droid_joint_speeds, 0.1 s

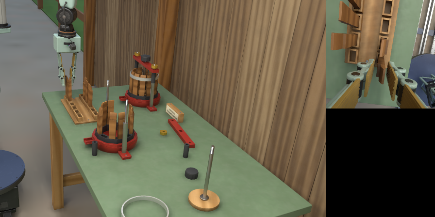R joints -39 45 139 0 -4 62, 418 312 121, -1 0 -100, -39 -92 0, 29. Torso joints 239. Base. Camera 1955 -819 832, -57 72 -40, 76 65 9

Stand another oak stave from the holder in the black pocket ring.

[0.00, 0.01, -0.02, 0.02, 0.02, -0.01, 1.00, 0.000, 0.000, 0.000, 0.00]
